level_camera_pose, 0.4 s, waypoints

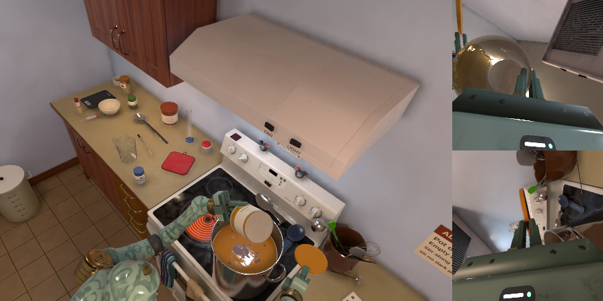R 348 1015 462, 53 26 80, -15 97 -22, 8. L 131 917 661, 79 -51 -32, -28 -78 55, 7. Base. Camera 1375, 5 69 72, 100 -7 0
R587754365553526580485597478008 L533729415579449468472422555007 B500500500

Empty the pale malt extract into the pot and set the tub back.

R587754366553526580485597478000 L533729414580452465474419552000
